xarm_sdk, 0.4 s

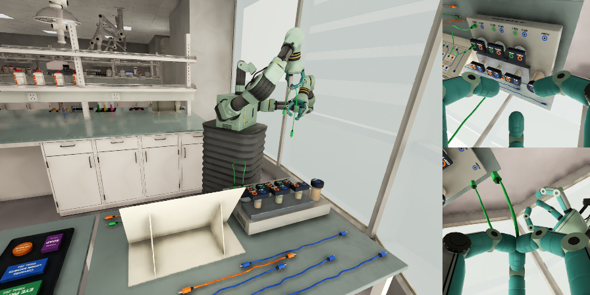R 393 -117 593, 3 41 -91, 8 91 41, 0, tips 0 -7 134, 6 4 133, -6 4 133. L 393 15 420, -5 -54 -84, 8 83 -55, 40, tips 0 28 133, 24 -14 133, -24 -14 133. Base. Camera 674 -1291 658, -48 81 -33, 85 52 4
right.set_servo_cartesian([393.1, -117.2, 592.8, 155.9, 0.0, 175.3])
right.set_gripper_position(0)
right.move_thumb(0.0, -6.8, 133.6)
right.move_index(6.2, 3.8, 133.0)
right.move_middle(-5.6, 4.2, 133.3)
left.set_servo_cartesian([393.4, 14.8, 420.4, -146.9, 0.1, 174.9])
left.set_gripper_position(242)
left.move_thumb(0.0, 28.4, 132.8)
left.move_index(24.4, -14.0, 132.6)
left.move_middle(-24.3, -14.0, 132.7)
base.move(0.0, 0.0, 0.0)

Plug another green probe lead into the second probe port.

right.set_servo_cartesian([362.4, -43.5, 597.5, 155.2, -0.2, 175.1])
right.set_gripper_position(92)
right.move_thumb(0.0, 10.5, 117.6)
right.move_index(-15.5, -9.1, 110.8)
right.move_middle(15.7, -9.2, 111.0)
left.set_servo_cartesian([393.6, 14.9, 420.4, -147.0, 0.1, 174.9])
left.move_thumb(0.0, 28.3, 132.8)
left.move_index(24.7, -13.8, 132.5)
left.move_middle(-24.0, -14.4, 132.6)
base.move(-0.1, -0.1, 0.0)
